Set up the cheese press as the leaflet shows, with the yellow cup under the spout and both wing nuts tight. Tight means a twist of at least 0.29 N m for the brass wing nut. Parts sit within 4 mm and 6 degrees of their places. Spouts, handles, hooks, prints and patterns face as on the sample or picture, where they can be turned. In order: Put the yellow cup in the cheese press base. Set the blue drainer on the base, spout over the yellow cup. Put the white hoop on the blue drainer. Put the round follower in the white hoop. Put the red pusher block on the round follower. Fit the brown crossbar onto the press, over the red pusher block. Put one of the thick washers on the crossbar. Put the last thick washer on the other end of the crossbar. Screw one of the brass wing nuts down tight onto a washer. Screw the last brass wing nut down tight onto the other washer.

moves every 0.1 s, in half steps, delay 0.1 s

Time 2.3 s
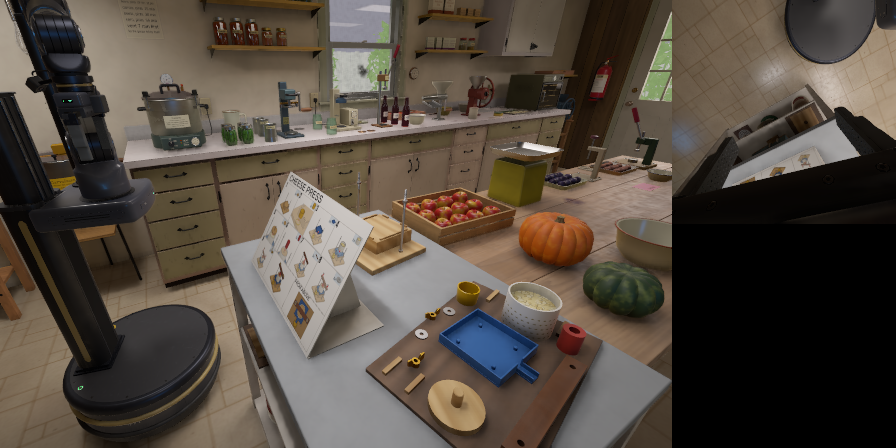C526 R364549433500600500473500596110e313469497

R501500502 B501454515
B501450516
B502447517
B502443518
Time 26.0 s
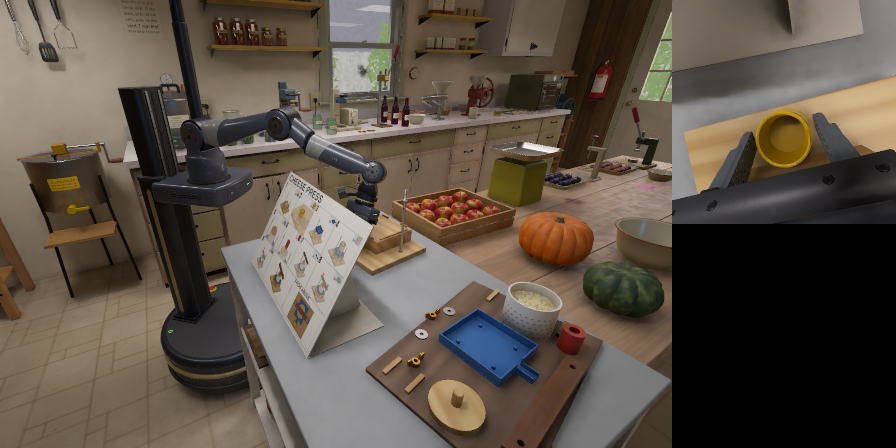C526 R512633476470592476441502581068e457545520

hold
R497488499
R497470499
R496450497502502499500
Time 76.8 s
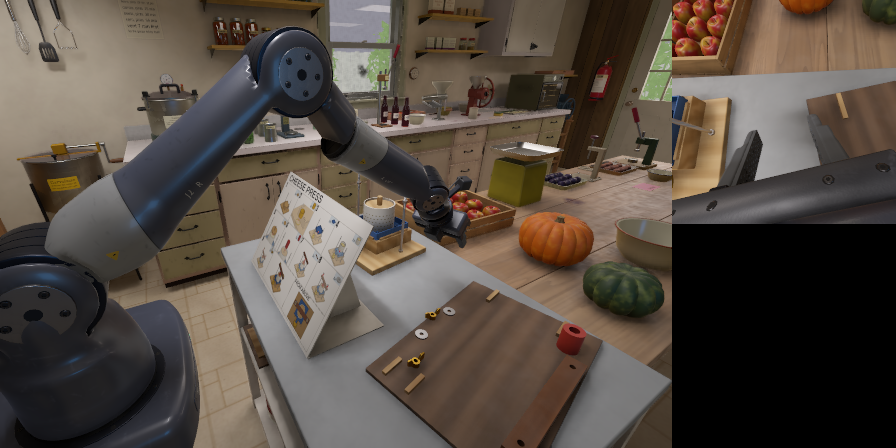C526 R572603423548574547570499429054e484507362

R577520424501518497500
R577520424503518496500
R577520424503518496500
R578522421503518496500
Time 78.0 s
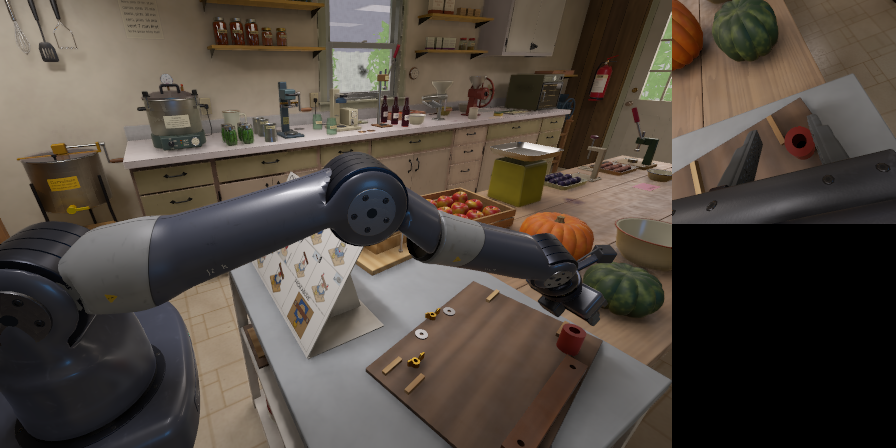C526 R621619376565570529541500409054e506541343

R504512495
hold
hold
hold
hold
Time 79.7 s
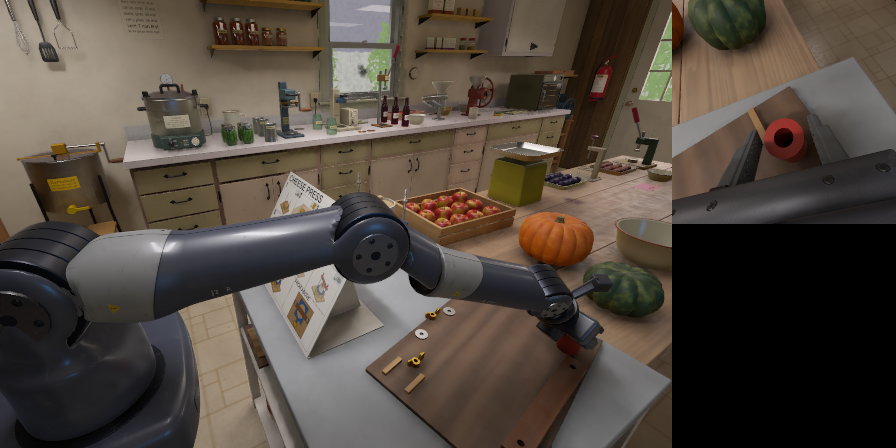C526 R622632375566570528540500408054e508555342

hold
hold
R497498499500500500478
hold
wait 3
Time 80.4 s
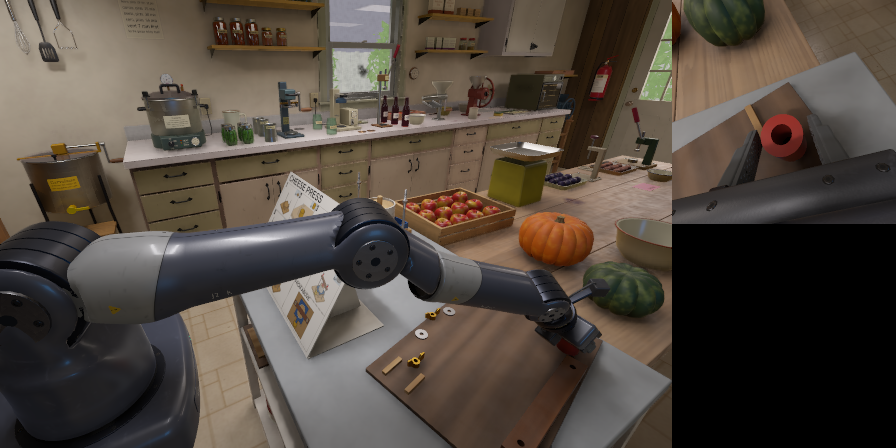C526 R622634375566570528540499408054e508557343

hold
hold
hold
R500494500
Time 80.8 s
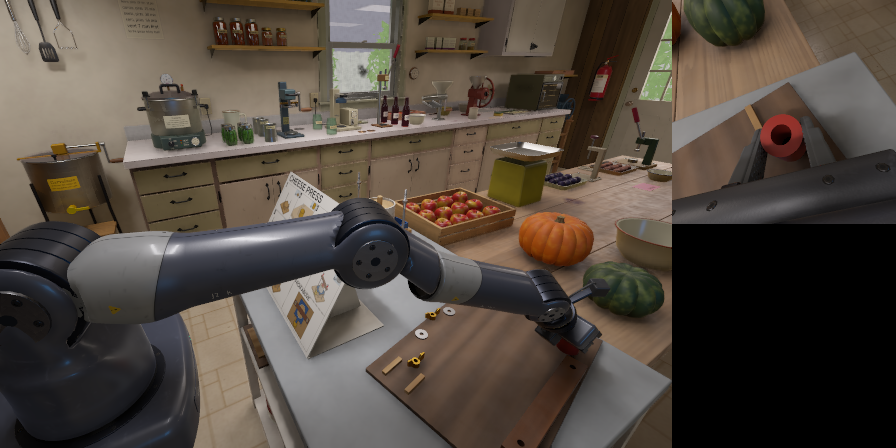C526 R622634375566570528540499408038e508557343

R498476501
R495456503
R487434514500498500500
R477424529500494500500
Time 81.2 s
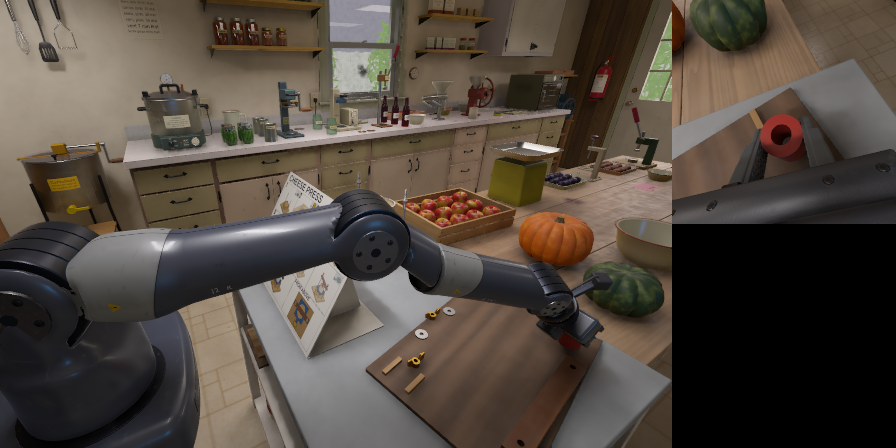C526 R622629376566569528540499408038e508552343

R463424550498492501500
R451436565499490503500
R444442576501486502500
R440446578500484500500
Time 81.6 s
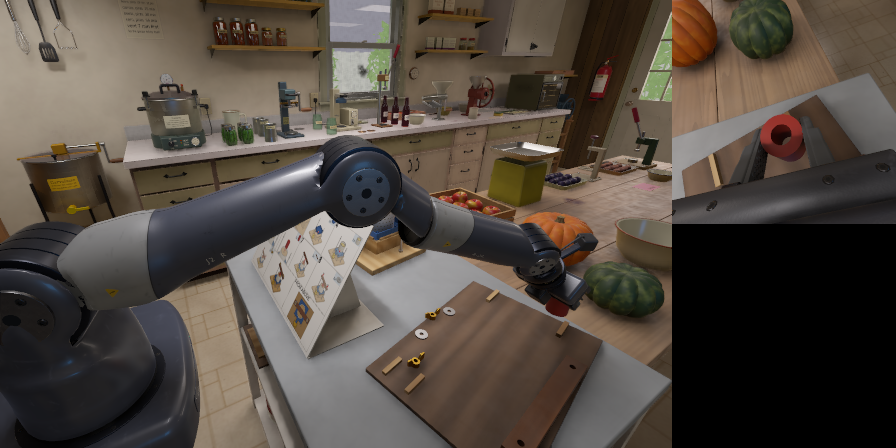C526 R615614386564570531545499411038e503535347

R440446583498484501500
R440446583499486503500
R440448583499486503500
R439448581499486503500
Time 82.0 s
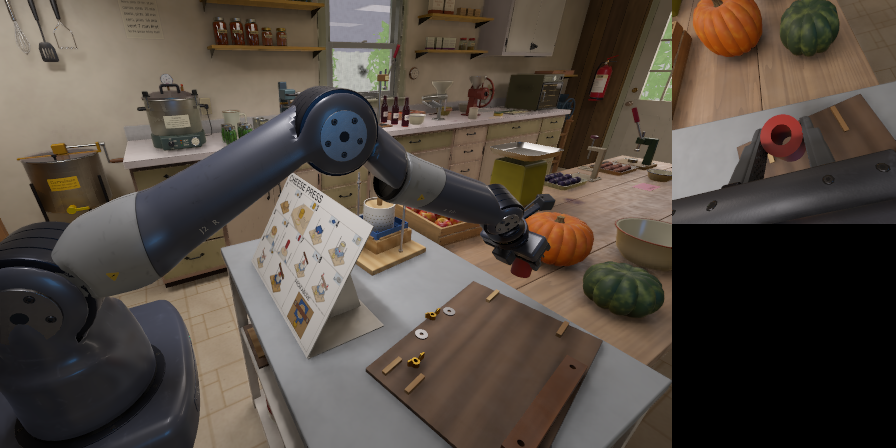C526 R602602403560571538555499416038e496521354

R439446581501484502500
R441446580500484500500
R440446583498484501500
R440448583499486503500
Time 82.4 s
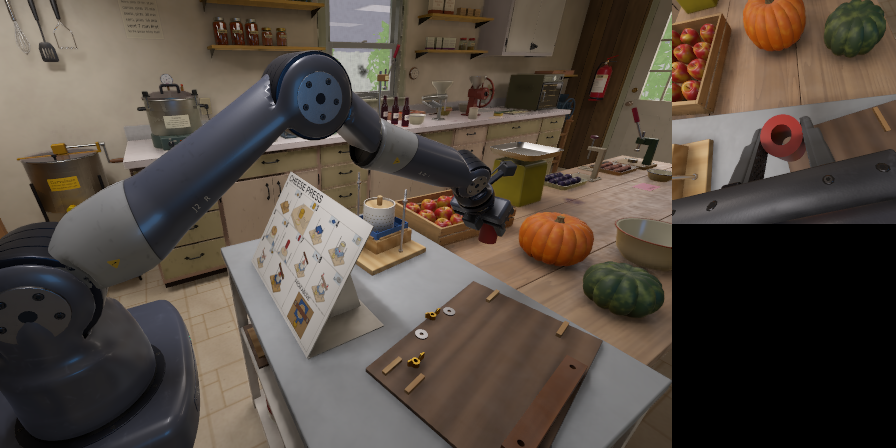C526 R589591421554571544564499423038e489512360

R438448584501486502500
R437450582500484500500
R437456585500484500500
R438462586500484500500
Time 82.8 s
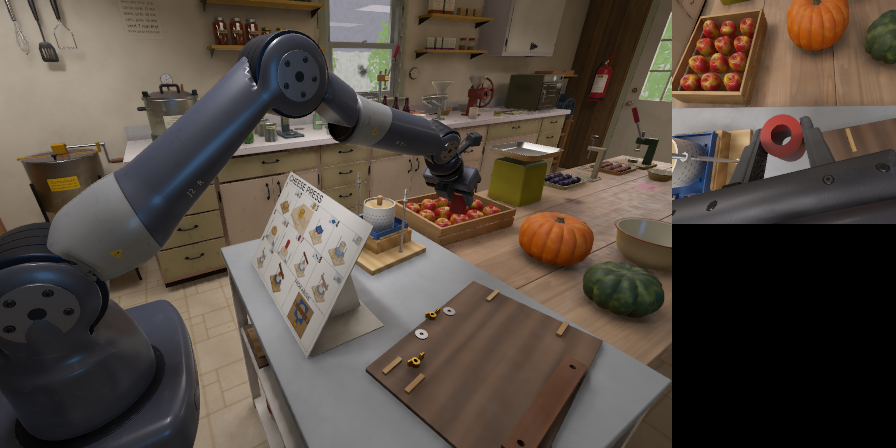C526 R575580440549572549572499430038e481507366

R436470587500484500500
R434478588502484499500
R432486592502484499500
R433494591502484499500
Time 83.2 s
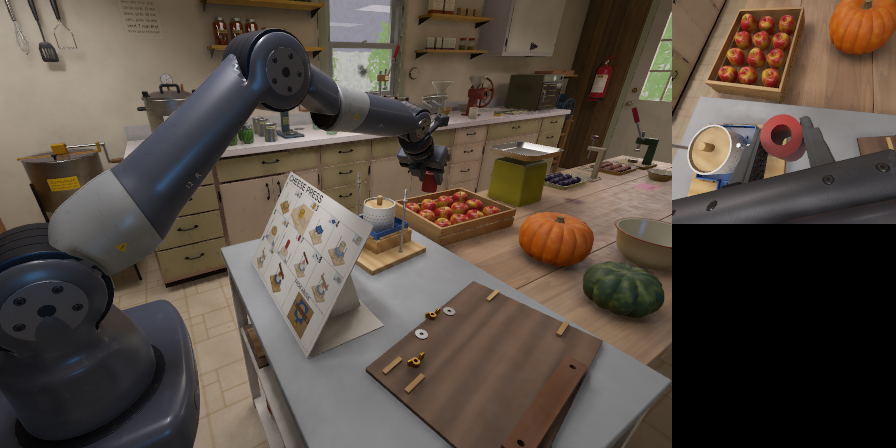C526 R561574459543572555580499439038e475507373

R433500591504484498500
R434504588504484498500
R434512588504484498500
R438522584504484498500
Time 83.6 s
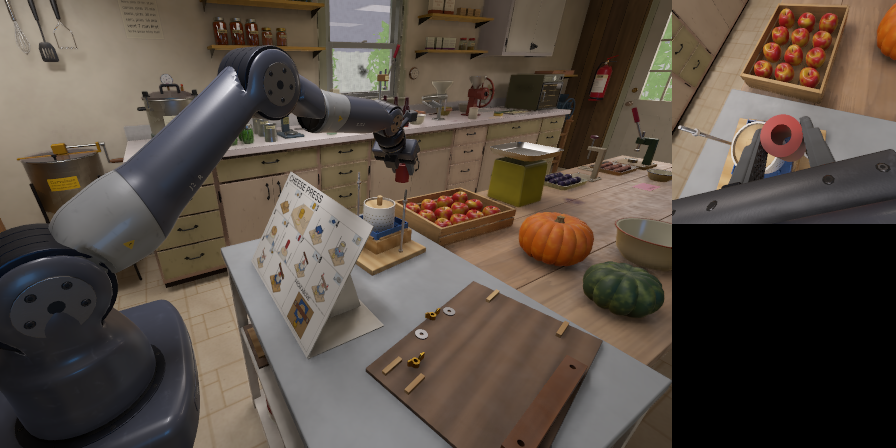C526 R547574480536571560586499449038e471511382

R451544565503488501500
R468562542503492501500
R484560520502494499500
R493542504
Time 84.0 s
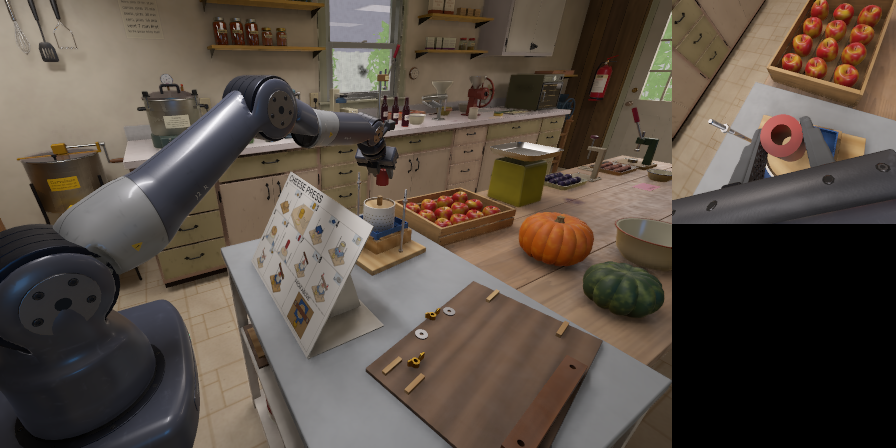C526 R536584494531570564590499457038e469521391

R498520496
hold
R500498496
hold
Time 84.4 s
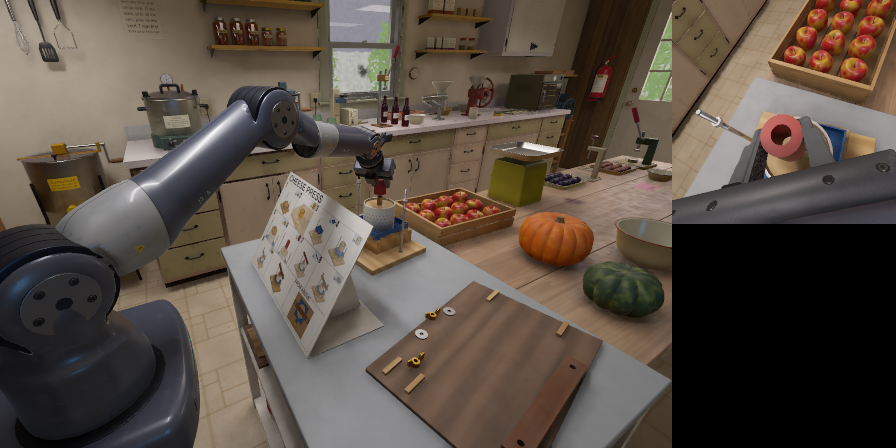C526 R535590495530570565591499459038e469524392

R499498498
R499502498
R498506496
R498508496
R498510496
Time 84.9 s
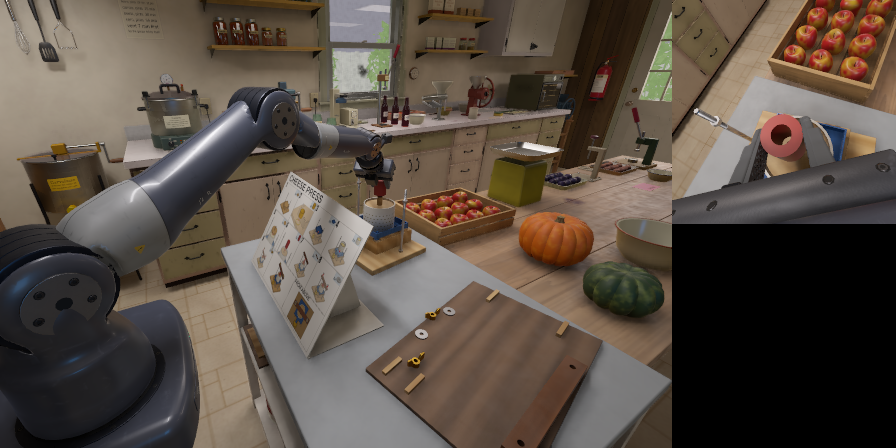C526 R535591495530570565591499459038e469524392

R498510496
R501508497
R501508497
R499508498
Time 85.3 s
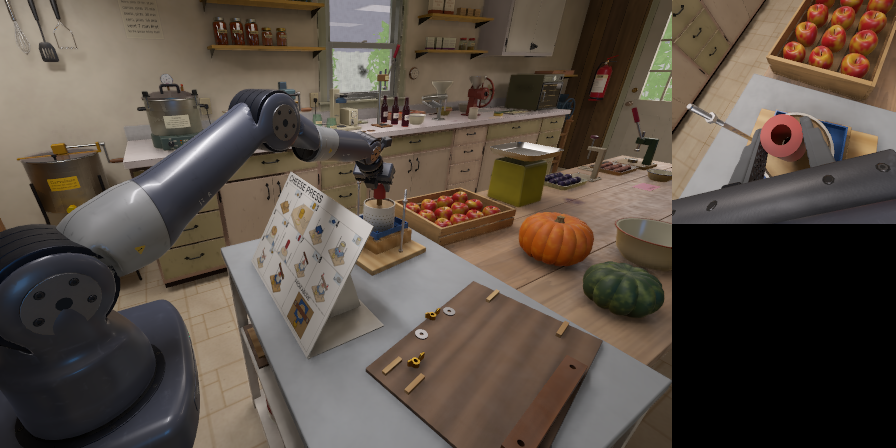C526 R535594495530570565591499459038e470525392

R498508496
R498508496
R501508497
R501508497
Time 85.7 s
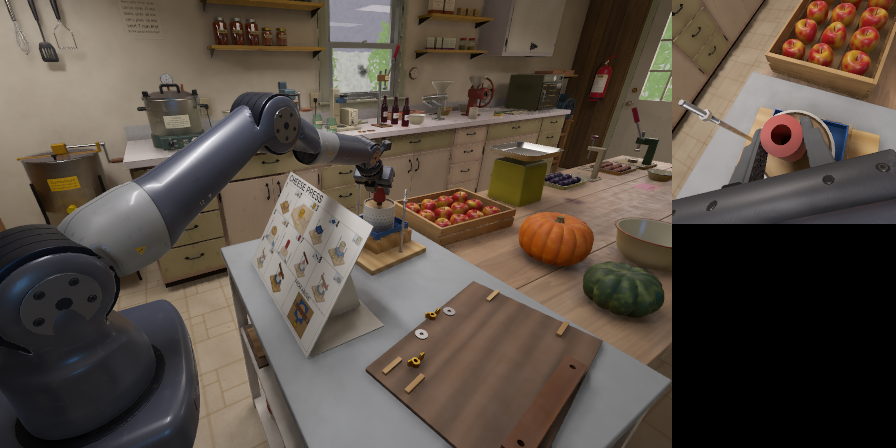C526 R535596495530570565591499459038e470526392

R499510498
R498510496
R498508496
R499508498
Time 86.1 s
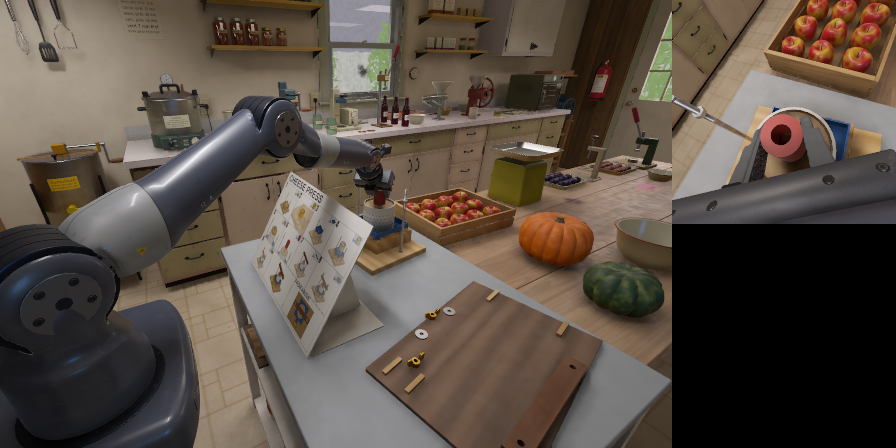C526 R535599495530570565591499459038e470528393

R499506498
hold
hold
R498502496500500500516
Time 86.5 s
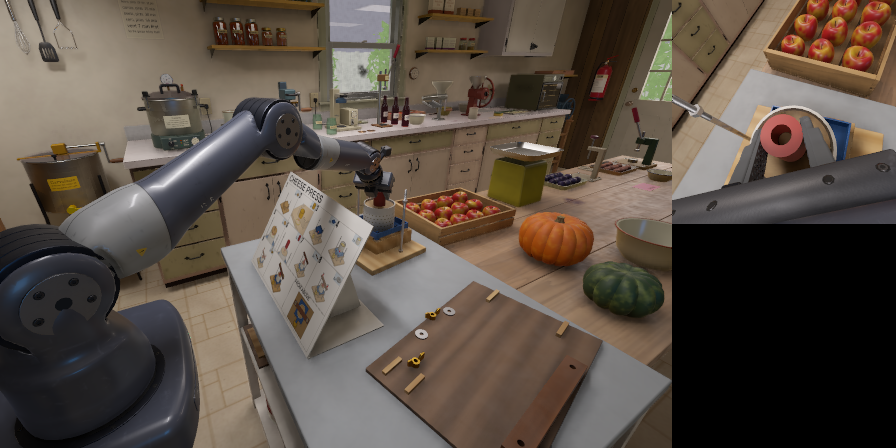C526 R535600495530570565591499458038e470528393

hold
hold
hold
R501488497
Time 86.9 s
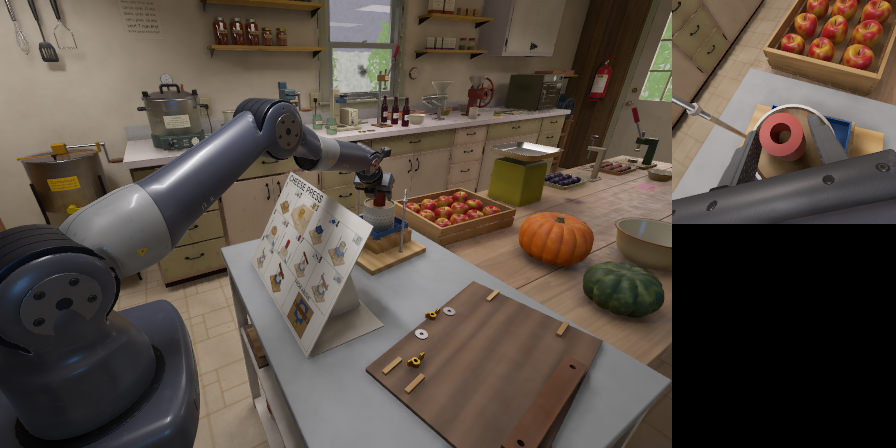C526 R535601495530570565591499459054e470529393

R501470497
R498450492
R497436481498502501500
R493446458496502502497
